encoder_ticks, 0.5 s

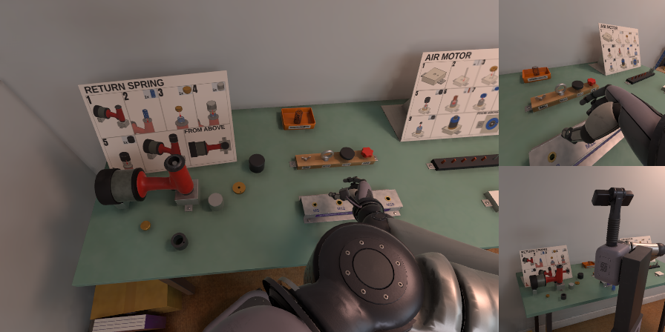R joints 85 143 41 134 -27 37 -17, 212 -440 112, 68 5 -73, 8 -100 1, 34, tips 13 7 104, 13 71 105, 6 37 62, -8 34 55. Torso joints 836. Base. Head -37 57. Camera 105 -45 716, 44 -33 -84, -60 -80 0
3018,3681,2514,3576,1736,2468,1859,34,13,7,104,13,71,105,6,37,62,-8,34,55,836,0,0,2048,1626,2693

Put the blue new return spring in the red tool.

2838,3709,2322,3618,1271,2541,2179,34,13,7,104,13,72,105,6,36,62,-8,34,55,836,0,0,2048,1627,2692
